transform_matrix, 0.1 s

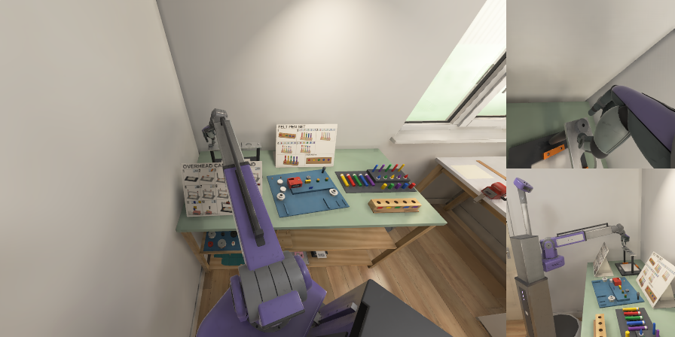R 784 -368 1065, 0 0 -100, 100 1 0, 19, tips 15 21 121, 15 74 123, 6 36 85, -9 31 79, -18 32 70. Base. Head -49 44. Camera 11 108 1667, 48 -54 -69, -75 -66 0
matrix: -0.009 1.000 -0.001 0.784 1.000 0.009 0.000 -0.368 0.000 -0.001 -1.000 1.065; gripper: 0.019; thumb: 0.015 0.021 0.121; index: 0.015 0.074 0.123; middle: 0.006 0.036 0.085; ring: -0.009 0.031 0.079; little: -0.018 0.032 0.070
base: 0.000 0.000 0.000
head: -0.847 0.759

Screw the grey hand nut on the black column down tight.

matrix: -0.012 1.000 -0.001 0.784 1.000 0.012 -0.001 -0.369 -0.001 -0.001 -1.000 1.068; gripper: 0.020; thumb: 0.015 0.020 0.122; index: 0.015 0.075 0.123; middle: 0.007 0.036 0.086; ring: -0.009 0.031 0.078
